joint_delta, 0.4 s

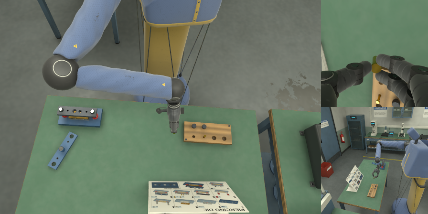R joints 84 35 -112 122 -64 -35 3, 639 -102 139, 32 7 -95, -93 21 -30, 6, tips 0 -16 176, 15 12 178, -15 13 178. Torso joints 934. Base. Camera 1015 -320 1323, -39 13 -91, 15 99 7

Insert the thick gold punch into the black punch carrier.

R511621459591517386445494t500509496i500492497m500492497 T501 B500500500
